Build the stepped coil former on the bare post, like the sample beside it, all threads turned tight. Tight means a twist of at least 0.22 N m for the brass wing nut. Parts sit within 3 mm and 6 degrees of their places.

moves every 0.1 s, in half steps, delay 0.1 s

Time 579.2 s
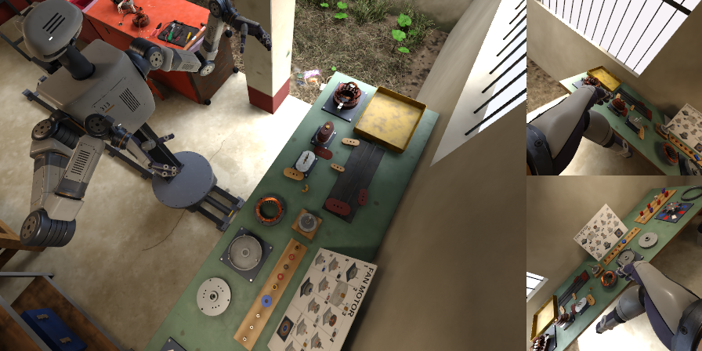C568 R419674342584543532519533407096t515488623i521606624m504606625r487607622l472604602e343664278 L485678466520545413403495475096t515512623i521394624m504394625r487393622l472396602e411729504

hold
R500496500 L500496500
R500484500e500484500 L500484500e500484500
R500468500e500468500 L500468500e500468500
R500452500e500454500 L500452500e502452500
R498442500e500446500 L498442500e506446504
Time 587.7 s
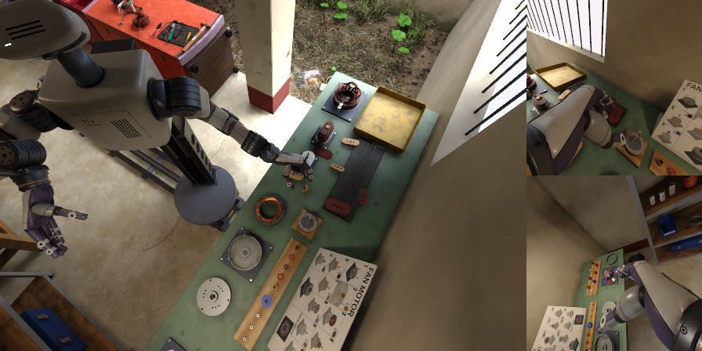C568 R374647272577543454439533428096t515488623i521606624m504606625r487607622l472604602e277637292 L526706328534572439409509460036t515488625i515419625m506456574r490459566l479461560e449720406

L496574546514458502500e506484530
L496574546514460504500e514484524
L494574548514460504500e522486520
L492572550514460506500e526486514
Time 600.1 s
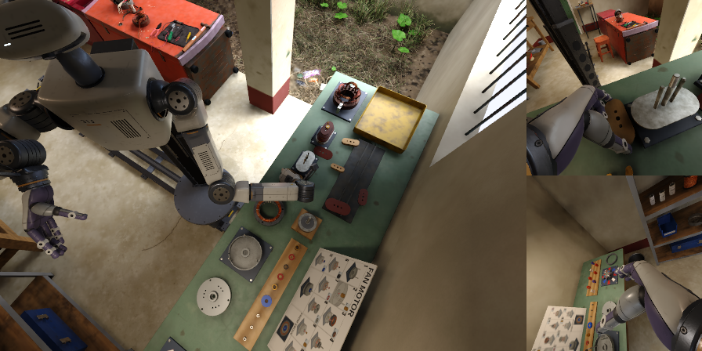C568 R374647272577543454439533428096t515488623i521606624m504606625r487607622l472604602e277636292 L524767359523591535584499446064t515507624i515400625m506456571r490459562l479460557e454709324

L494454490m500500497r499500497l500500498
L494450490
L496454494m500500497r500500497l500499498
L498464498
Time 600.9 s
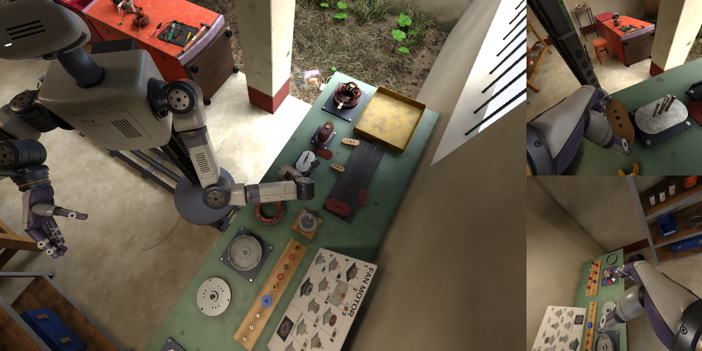C568 R374647272577544454439533428096t515488623i521606624m504606625r487607622l472604602e277637292 L523753358525591534581499442066t515508624i515399625m506456564r490459557l478459552e451705318

L504464510500538500500
L508464512500540500500
L510466516502542500500i501528503r500499499
L510468516502542498500e464532540
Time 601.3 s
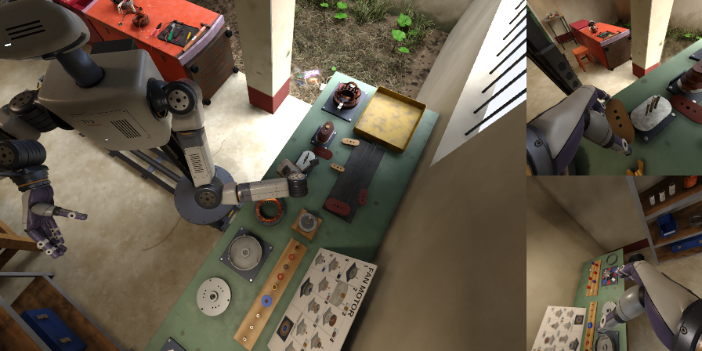C568 R374647272577543454439533428096t515488623i521606624m504606625r487607622l472604602e277637292 L524746359533591526564499423066t515509624i515399625m506455563r490458557l478458551e444708319

L512468518500542500500e470548564
L514468520500542500500e477556582
L516470522500544500500e485552588
L516472522500544500500e491548596
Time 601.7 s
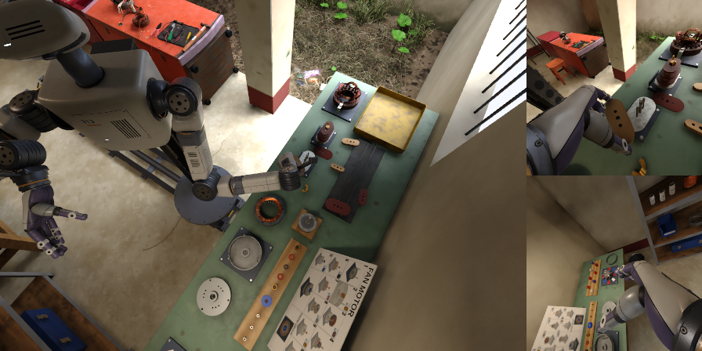C568 R374647272577543454439533428096t515488623i521606624m504606625r487607622l472604602e277637292 L527740362539591516540499409066t515509624i515399625m506455563r490457556l478458551e438715329

L516474522500542500500e499544604
L518474524500542500500e507540610
L520476524500542500500e509530608
L522478526498542500500e507520590
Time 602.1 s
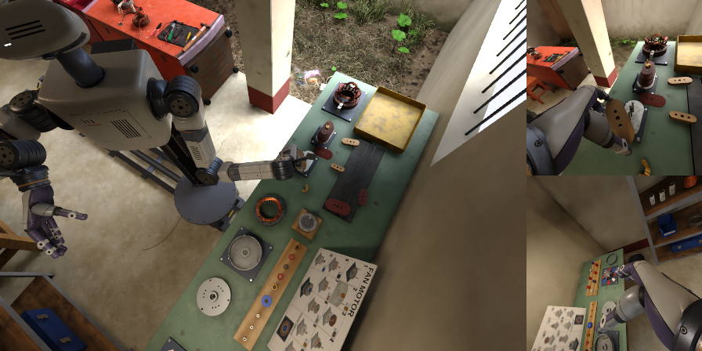C568 R374647272577544454439533428096t515488623i521606624m504606625r487607622l472604602e277637292 L530735366542591505513500401066t515509624i515399625m506455563r490457556l478458551e437724348

L522480528498542500500e501512572
L522484528498542500500e498510560
L524486528500542498500e499508566
L524492528500544500500e499506578
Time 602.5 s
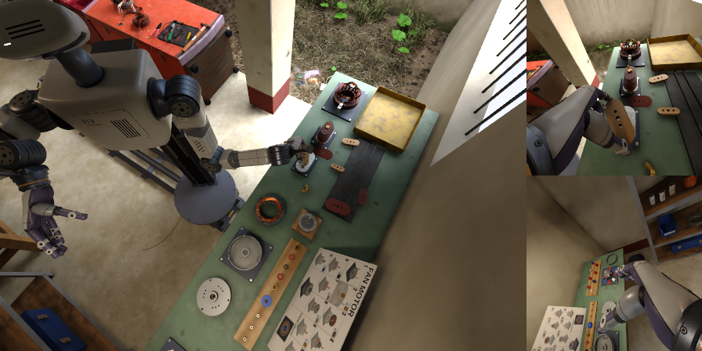C568 R374647272577543454439533428096t515488623i521606624m504606625r487607622l472604602e277637292 L535731371541591491482499402066t515509624i515399625m506455563r490457556l478458551e439727367

L522502530500542500500e495502580
L520512526500540500500e487500572
L514524520500538498500e481496572
L508526512500530500500e483494572
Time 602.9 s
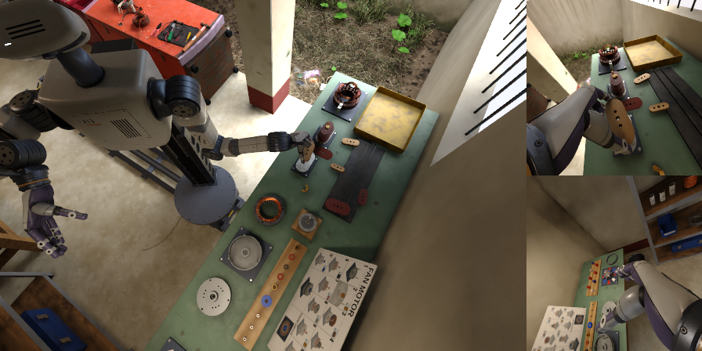C568 R374647272577543454439533428096t515488623i521606624m504606625r487607622l472604602e277636292 L539732375538591482459499409066t515509624i515399625m506455563r490457556l478458551e438727378

L504524506500520500500e488492560
L502516502498510500500e494494540
L500510500
L500504500500502500500
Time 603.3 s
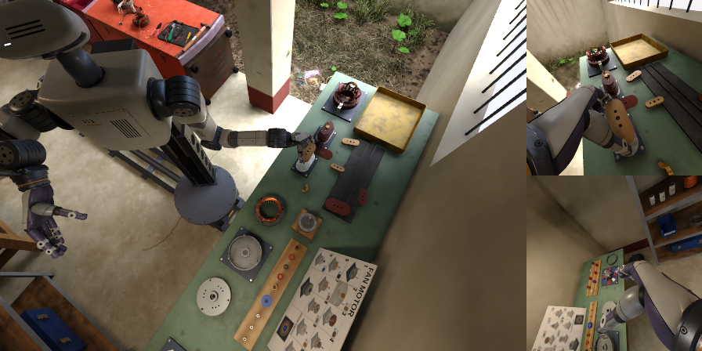C568 R374647272577543454439533428096t515488623i521606624m504606625r487607622l472604602e277636292 L539736376536591477448499415066t515509624i515399625m506455563r490457556l478458551e436726389

Lt502470503
hold
L500500500
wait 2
L500502500e498498510
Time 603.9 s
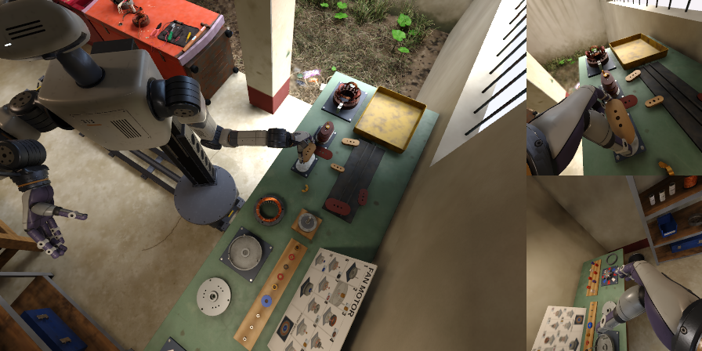C568 R374647272577543454439533428096t515488623i521606624m504606625r487607622l472604602e277636292 L539737376535591477447499415066t515509624i515399625m506455563r490457556l478458551e436726390

L500506500500502498500e498496520
L500510500e496494528
L498514500e494494528
L498516502500500498500e496492526
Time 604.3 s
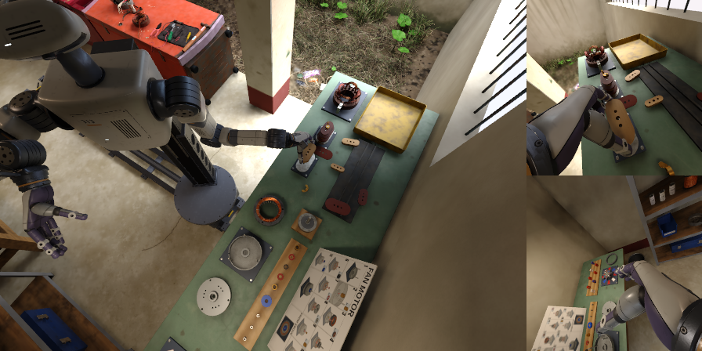C568 R374647272577543454439533428096t515488623i521606624m504606625r487607622l472604602e277636292 L539738376536590477446500416066t515509624i515399625m506455563r490457556l478458551e435725394

L500518500e496494526
L500522500e498494524
L500526500e498492524
L500534500e498490530
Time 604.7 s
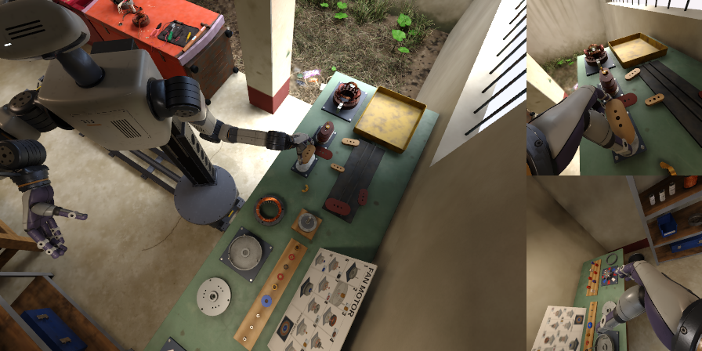C568 R374647272577543454439533428096t515488623i521606624m504606625r487607622l472604602e277637292 L539741376537590477446500416066t515509624i515399625m506455563r490457556l478458551e435724398

L500540502e500488534
L500546500e498492528
L500548500e500492526
L500546500e504490526
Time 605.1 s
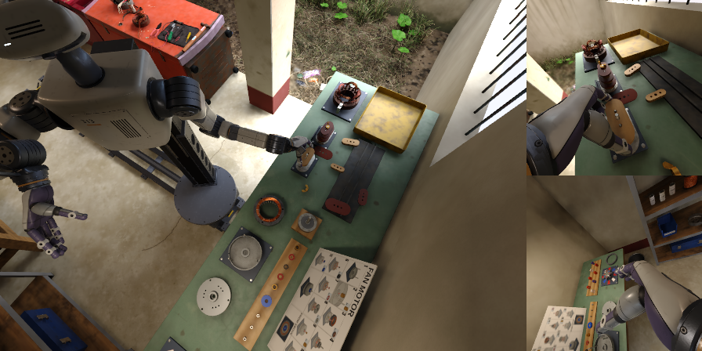C568 R374647272577543454439533428096t515488623i521606624m504606625r487607622l472604602e277636292 L539748376537590477446500416066t516509624i515399625m506455563r490457556l478458551e435722403

L500538500e504492520
L500526500
L500516500t500470503
hold
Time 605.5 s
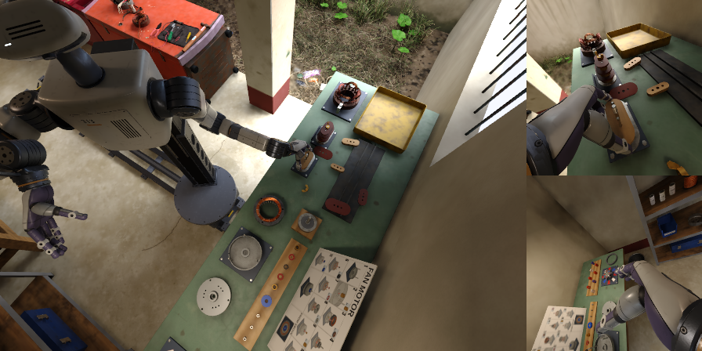C568 R374647272577543454439533428096t515488623i521606624m504606625r487607622l472604602e277637292 L539756376537590477446500416066t516509624i515399625m506455563r490457556l478458551e435721407

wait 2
Lt499476503i501522503
Lt499477503i501521503
Lt499484503i500512503m500500503r500500501
Lt500495501i500502500m500501507r500501502l501501502
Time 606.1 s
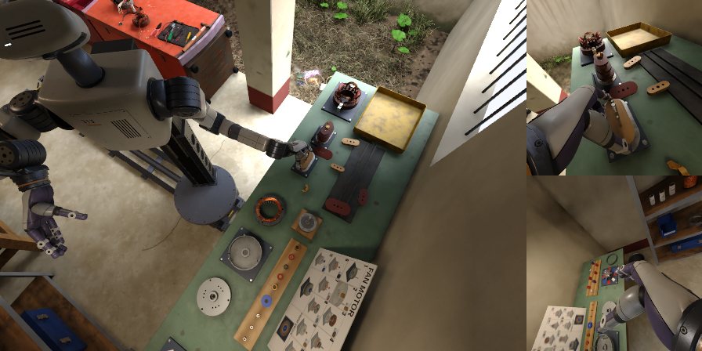C568 R374647272577543454439533428096t515488623i521606624m504606625r487607622l472604602e277637292 L539757376536590477446500416067t515509624i515399625m506455563r490457556l478458551e435721406

Lt500503499i500497499m500502508r500501505l501501503
Lt500504499i500497499m500501508r500502505l500501505
Lm500500506l500501503
Lm500499503
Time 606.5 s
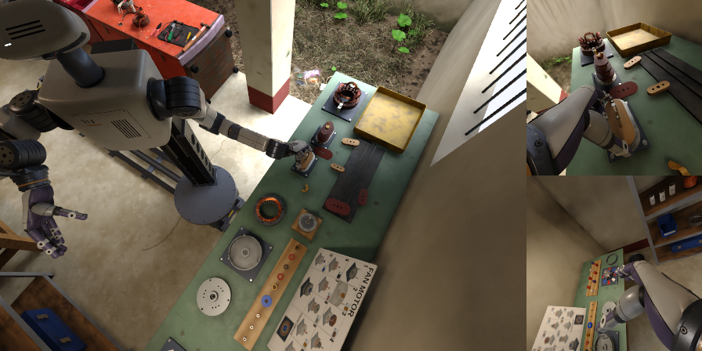C568 R374647272577543454439533428096t515488623i521606624m504606625r487607622l472604602e277637292 L539757376537590477446500416071t515512623i515396624m506457572r490459561l478459555e435721406

Lr500500502l500500502
L500498500l500500502
L500488500r500500502
L500472500r500500502l500500501
L502448500r500500502
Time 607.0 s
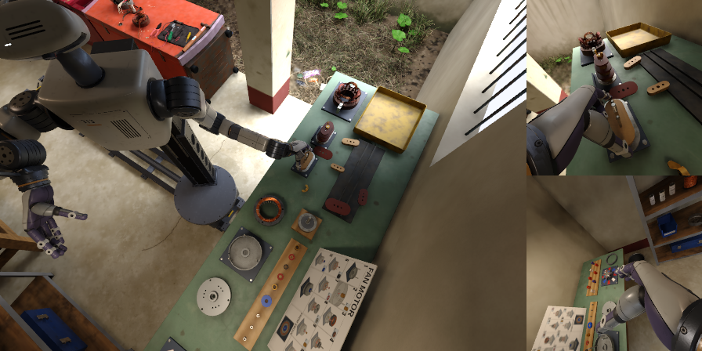C568 R374647272577543454439533428096t515488623i521606624m504606625r487607622l472604602e277637292 L539756376536590477446500416073t515513623i515394624m506456574r490459563l478460558e435721406

L504430498r500500502e524496508
L510416486502498504500l501501502e546498500
L516412472504496508500e568500483
L530422446504496510500l501501501e596504455
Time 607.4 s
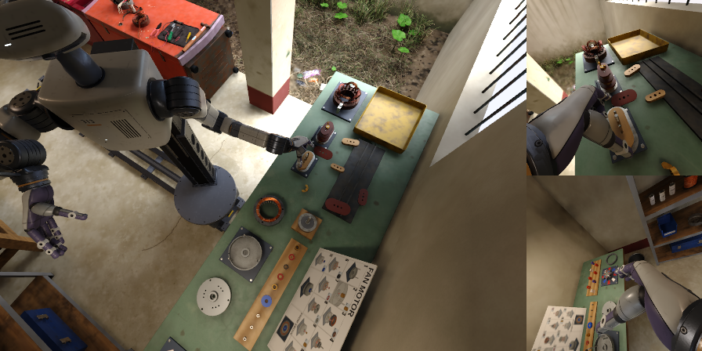C568 R374647272577543454439533428096t515488623i521606624m504606625r487607622l472604602e277637292 L540744376536590477447500415073t515513623i515394624m506456574r490460566l478460559e439720407

L545440424506494512500e613504433
L555464406508494514500e619498415
L559480398508492514500e615490405
L561500396508492514500e599482403
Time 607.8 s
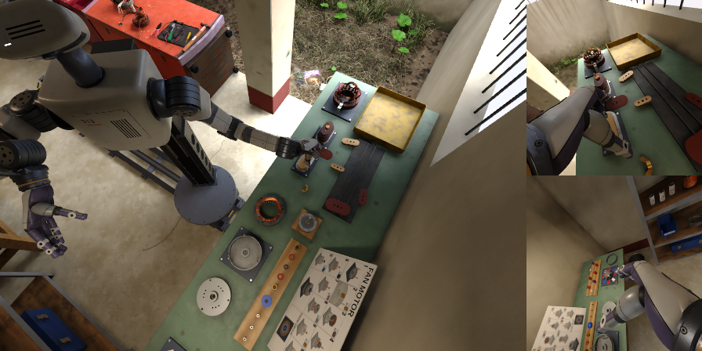C568 R374647272577543454439533428096t515488623i521606624m504606625r487607622l472604602e277636292 L548732361529594483450499413073t515513623i515394624m506456574r490460566l479461560e463720392

L561510396506492514500e589476401
L559522398506492514500e577470401
L557534400506494514500
L555548404506494514500
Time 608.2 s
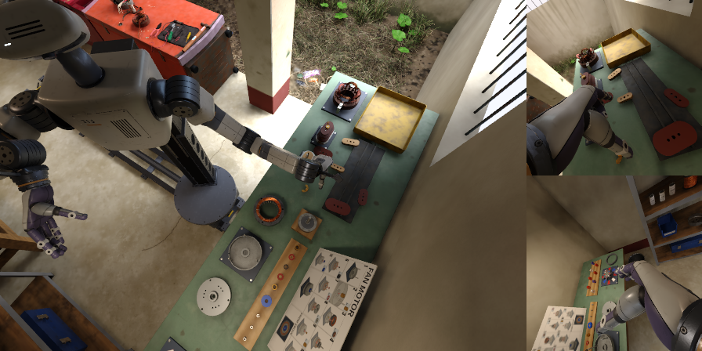C568 R374647272577543454439533428096t515488623i521606624m504606625r487607622l472604602e277636292 L558734344522597488455499411073t515513623i515394624m506456574r490460566l479461560e476717377

L551560412506494514500
L543572428504494512500
L530576446504494512500
L516564468502496508500
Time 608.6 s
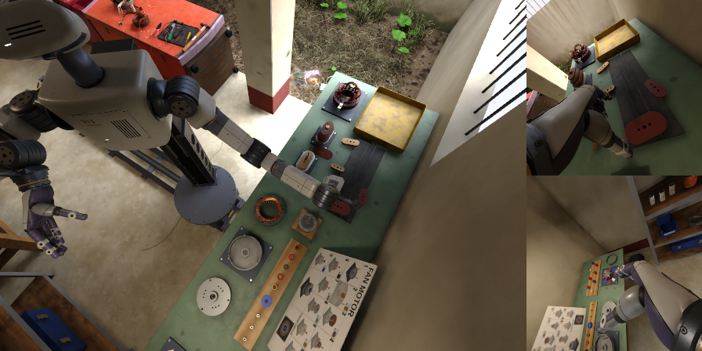C568 R374647272577544454439533428096t515488623i521606624m504606625r487607622l472604602e277636292 L567744327513599493459499409073t515513623i515394624m506456574r490460566l479461560e485709359

L508544484500498504500
L502526494
L500514498
L500506498500500500500
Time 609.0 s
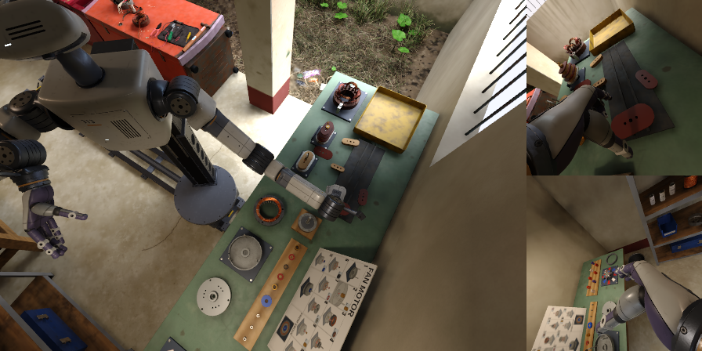C568 R374647272577543454439533428096t515488623i521606624m504606625r487607622l472604602e277636292 L570754323509599494461498408073t515513623i515394624m506456574r490460566l479461560e487706352

hold
hold
hold
hold
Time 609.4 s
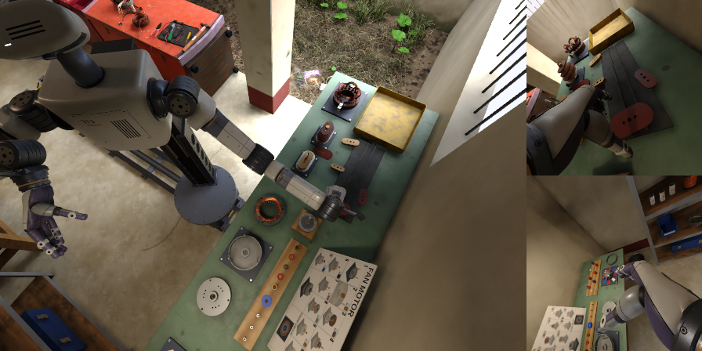C568 R374647272577543454439533428096t515488623i521606624m504606625r487607622l472604602e277637292 L570754323509599494461498408073t515513623i515394624m506456574r490460566l479461560e487705351

L500502502t500488502i500512502
L500504500
L500508500t500488501i500513501
L500508500t500491497i500509494
L500510500t500492495i500504499
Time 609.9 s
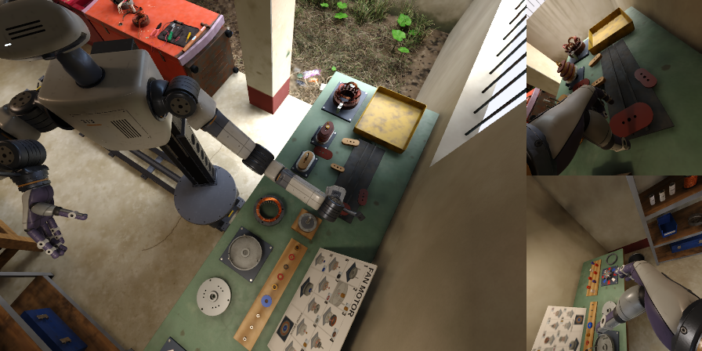C568 R374647272577543454439533428096t515488623i521606624m504606625r487607622l472604602e277637292 L570755323509599494461498408052t515500625i515408626m506456574r490460566l479461560e487705351

L500510500t500496497i500503496
L498512500t500497500i500502500
L498512500t500493503i500510499m500500498r500500498l500500498
L498512500t500500498i500500498m499500500r499500500l500500501
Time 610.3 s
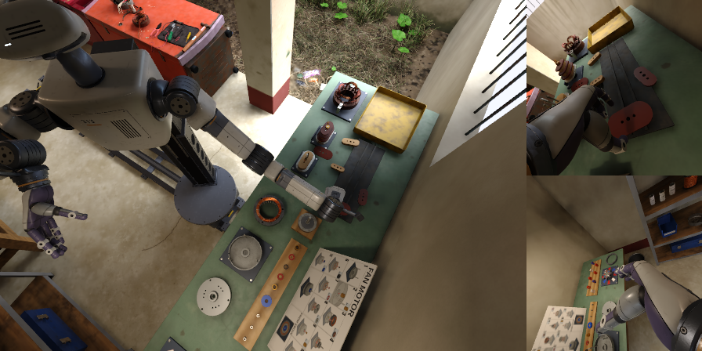C568 R374647272577543454439533428096t515488623i521606624m504606625r487607622l472604602e277637292 L570757323509599494461498408043t515493622i515414622m506456574r490460566l479461560e487706351

L500510500t500497501i500504499l500500499
L500510500t501491500i501508499m500500498r500500498l500500498
L500510500t500502498i500497500m500500501r500500501l500500501
L500512500t498504496i500494499l500500501
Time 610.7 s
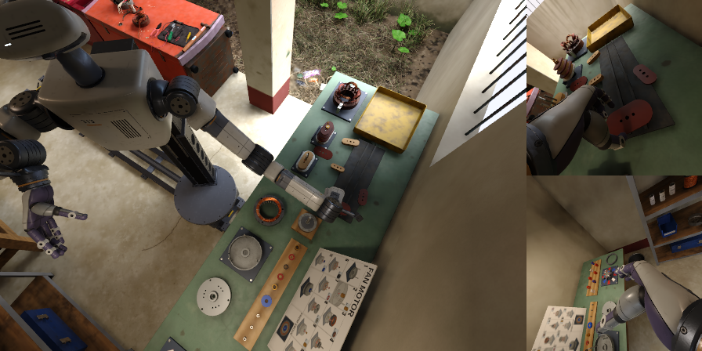C568 R374647272577543454439533428096t515488623i521606624m504606625r487607622l472604602e277637292 L569759323509599494461498408032t516486623i516422621m506456573r490460564l479461558e487706351

L500512500m500500502r500500502
L500514502
L500514500
L500516500
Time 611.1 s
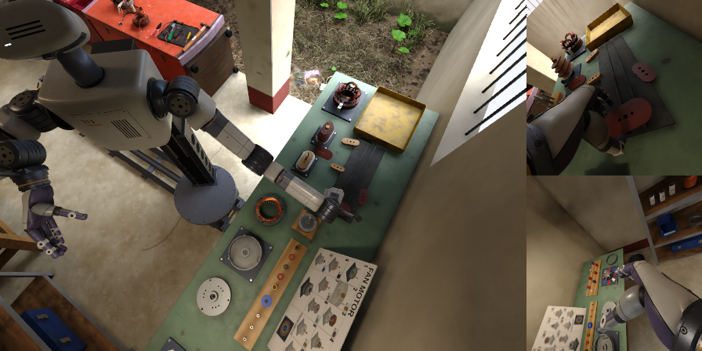C568 R374647272577543454439533428096t515488623i521606624m504606625r487607622l472604602e277637292 L569762323509599494461498408043t513493619i515413620m506456574r490460566l478461560e487706350

L500518500
L500516500t502500500
L500512500
L500506500
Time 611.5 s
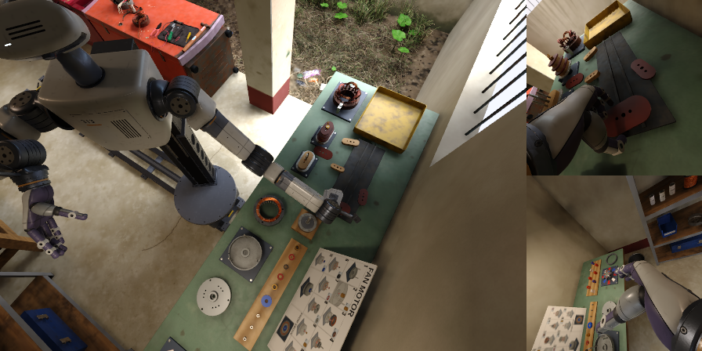C568 R374647272577543454439533428096t515488623i521606624m504606625r487607622l472604602e277637292 L569765323509599494461498408043t514493619i515413620m506456574r490460566l478461560e487705350

hold
hold
L500504500t500498498i500504494
L500508500t500495492i500505492
L502510500i500505492
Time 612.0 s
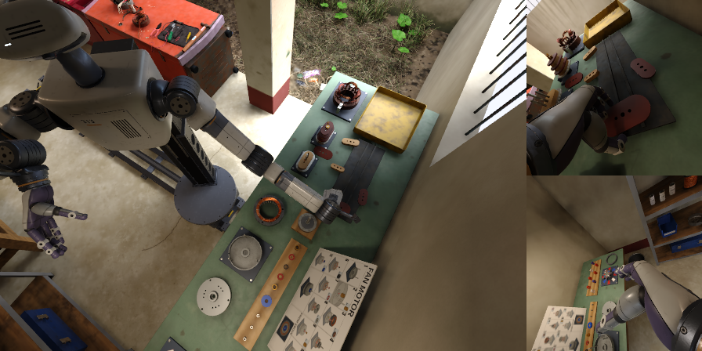C568 R374647272577543454439533428096t515488623i521606624m504606625r487607622l472604602e277637292 L569766323509599494461498408038t515490617i515417615m506456574r490460566l478461560e487705350

L502508500t500496493i501504493
L502506498t500496501i500505500
L500506498t501484501i501516499m500500497r500500497l501500498
L500504500t503473498i503525496
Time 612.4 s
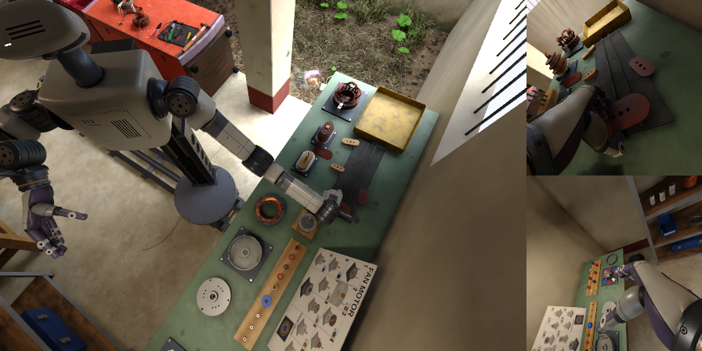C568 R374647272577543454439533428096t515488623i521606624m504606625r487607622l472604602e277637292 L570767323509599494461498408036t515488612i515419611m506456574r490460566l478461560e487705349

L500502502t504469493i505528491m500500497r500500497l501500497
L500496502t504469491i505527489m500500497r500500497l501500497
L500490502m500500497r500500497
L500482500498500494500m500500497r500500497l500500498
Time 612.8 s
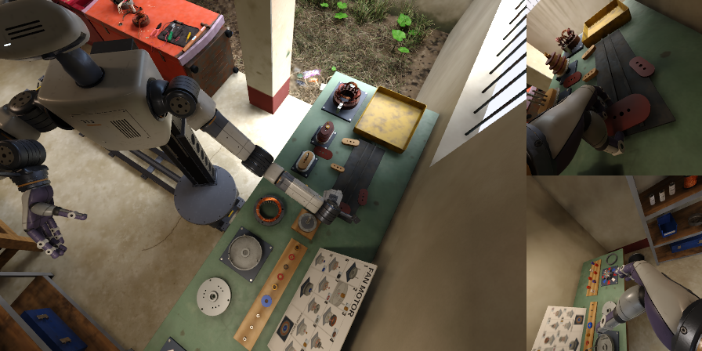C568 R374647272577543454439533428096t515488623i521606624m504606625r487607622l472604602e277637292 L569767323509599494461498408033t515487613i516421612m506456570r490460562l479461556e487705349

L500478500496500486500m500500497r500500497l500500498
L498474502492500478500
L496470502490500472500m500500497r500499497l500499498
L496468502488500470500
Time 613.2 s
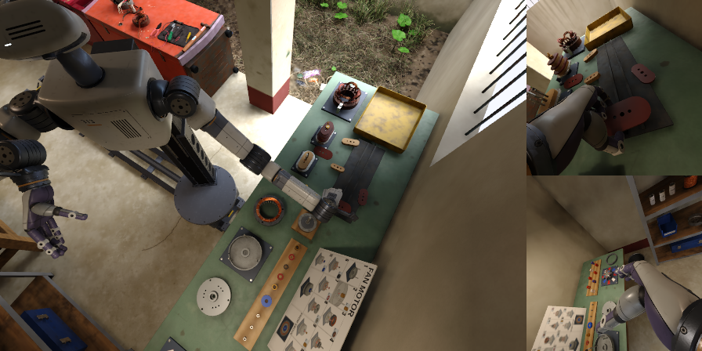C568 R374647272577543454439533428096t515488623i521606624m504606625r487607622l472604602e277637292 L570763323519598491461499408033t515487613i516421612m506456567r490460559l479461554e485708353

L496468502490498472500m500500497l500499498e474526540
L500470502492498480500
L498474500496500488500m500499498r500499499l500499499
L500478500498504494500
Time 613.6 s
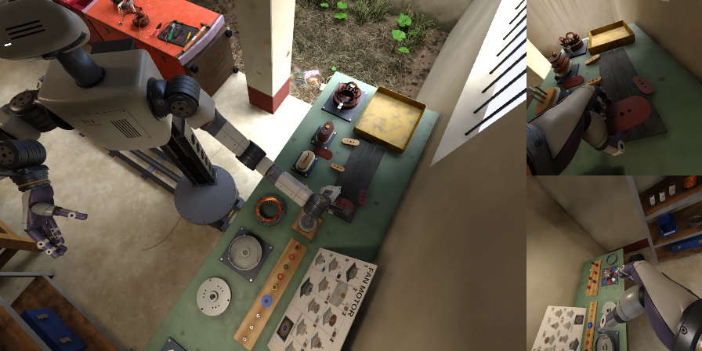C568 R374647272577543454439533428096t515488623i521606624m504606625r487607622l472604602e277636292 L570756323535592485461500408033t515487613i516421612m506456563r490459557l478459552e479714360

L498478504500508498500
L494474516500518500500t505470492r499499499
L490468526500526500500
L484468538500534500500
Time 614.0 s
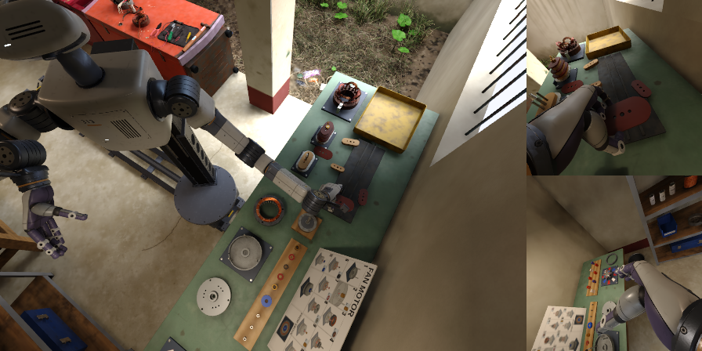C568 R374647271577544454439533428096t515488623i521606624m504606625r487607622l472604602e277636292 L569752324535592482454500411034t515487613i516421612m506455563r490458556l478459551e478715364

L482470544500538500500
L480476548500540500500
L480476548500542500500
L480478548500542500500e479494598
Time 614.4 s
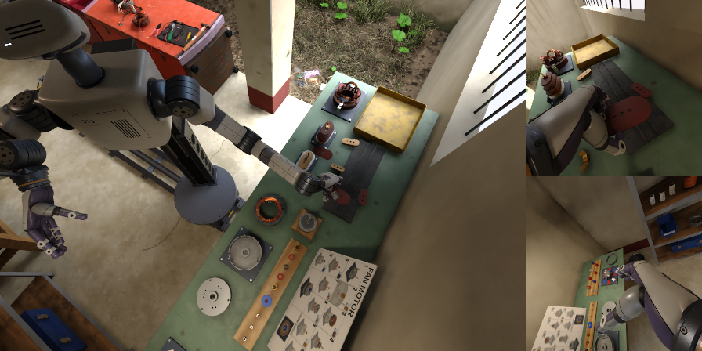C568 R374647272577543454439533428096t515488623i521606624m504606625r487607622l472604602e277637292 L565746333528592473431500427034t516487613i516421612m506455563r490458556l478459551e473718384

L478480548500540500500e479488598
L480482548500540500500
L480484550498540500500
L480484550498542500500
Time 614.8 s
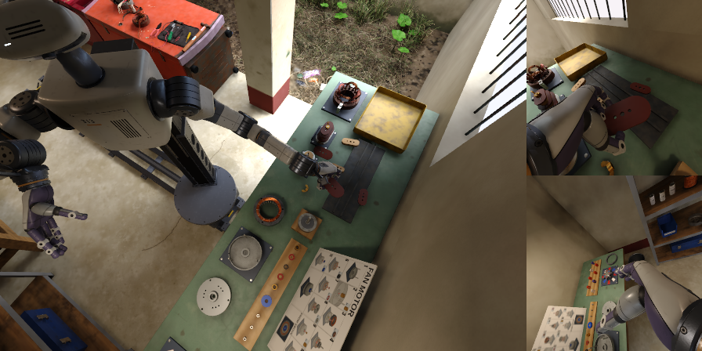C568 R374647272577543454439533428096t515488623i521606624m504606625r487607622l472604602e277636292 L561743341521592468416500446034t516487613i516421612m506455563r490458556l478459551e471716398

L478484550500540500500
L478484548500540500500
L478486550500540502500
L478486550500542500500e485444588
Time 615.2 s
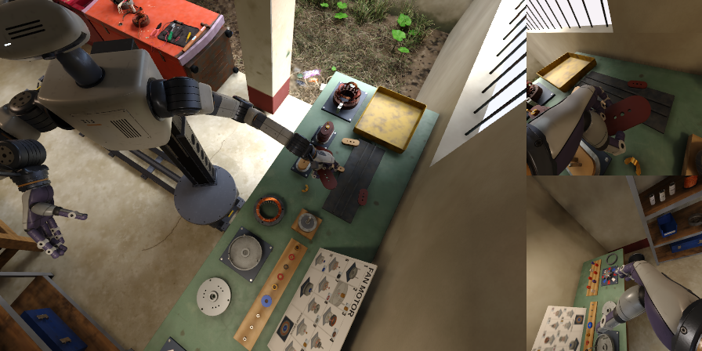C568 R374647272577543454439533428096t515488623i521606624m504606625r487607622l472604602e277637292 L556740350512592463405500470034t516487613i516421612m506455563r490458556l478459551e466710414

L480486550500542500500
L480486548498540500500
L480488550498540502500e482448562
L478490548500540500500e478460546
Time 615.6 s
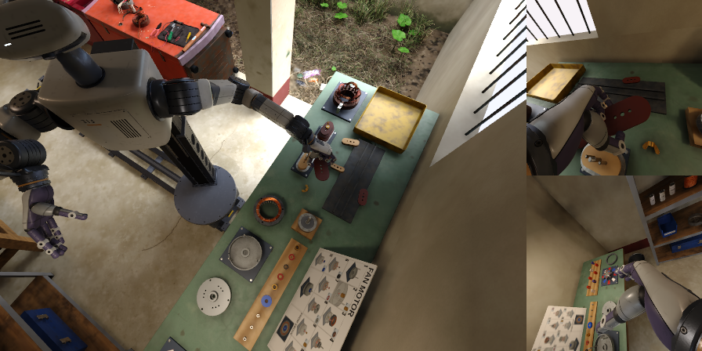C568 R374647272577543454439533428096t515488623i521606624m504606625r487607622l472604602e277637292 L551737360500592461400500500034t516487613i516421612m506455563r490458556l478459551e463697433

L478490548500542500500e476470536
L478490548500540500500e478476530
L478492550498540500500e480482522
L478496550500542500500e480492514
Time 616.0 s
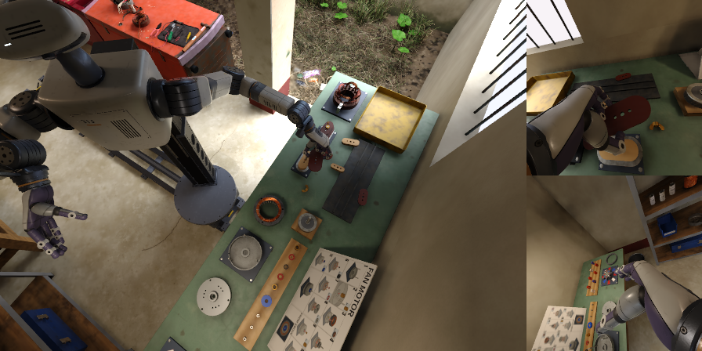C568 R374647272577543454439533428096t515488623i521606624m504606625r487607622l472604602e277637292 L547735368491592462403500523034t516487613i516421612m506455563r490458556l478459551e459693438

L478500546500542500500e484502502
L480512540500538500500e488518490
L484520532498532500500e490526482
L490524518498520500500e494530478
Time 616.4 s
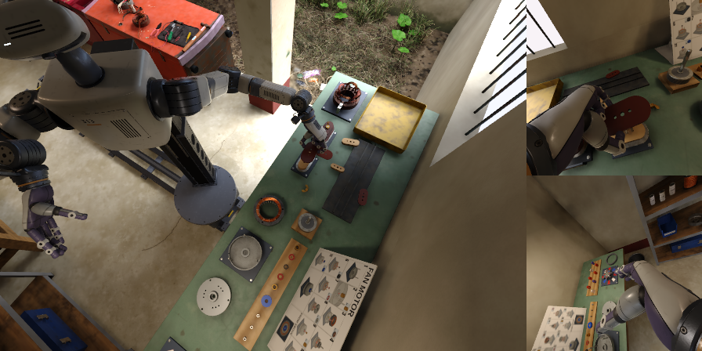C568 R374647272577543454439533428096t515488623i521606624m504606625r487607622l472604602e277636292 L543737378481592466413500549034t516487613i516421612m506455563r490458556l478459551e456694438

L494522510500512500500e496524480
L498516502e498514488
Le500506496
L500500500
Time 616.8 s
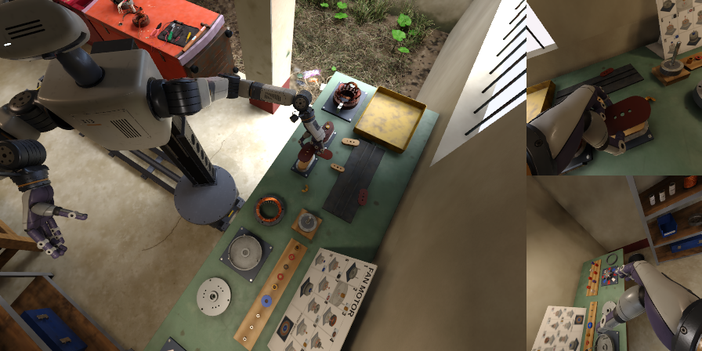C568 R374647272577543454439533428096t515488623i521606624m504606625r487607622l472604602e277636292 L542740379479592467415500553034t516487613i516421612m506455563r490458556l478459551e455697435

hold
hold
L500502500
hold
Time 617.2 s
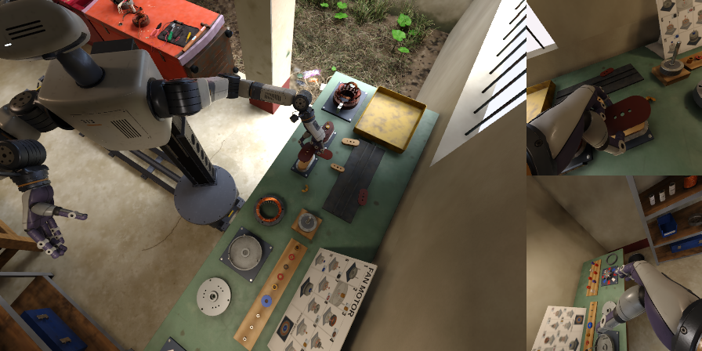C568 R374647272577543454439533428096t515488623i521606624m504606625r487607622l472604602e277637292 L542740379479592467415500553034t516487613i516421612m506455563r490458556l478459551e455697435

L500502500
hold
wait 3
L500502500502500500500
L500506500506500498500
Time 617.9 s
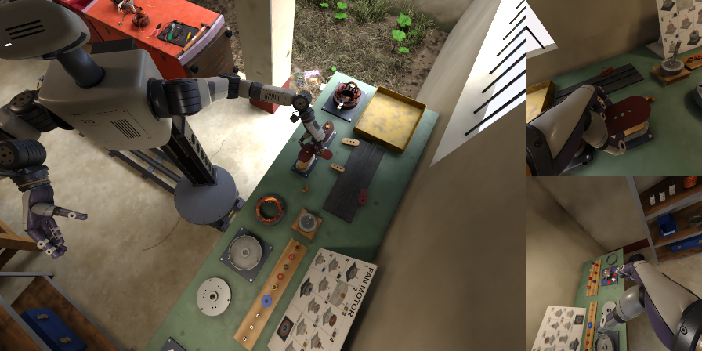C568 R374647272577543454439533428096t515488623i521606624m504606625r487607622l472604602e277637292 L542740379479592467415500553034t516487613i516421612m506455563r490458556l478459551e455697435

L502510498510500496500
L502512496514502494500
L502514496512502494500
L500514498510500496500
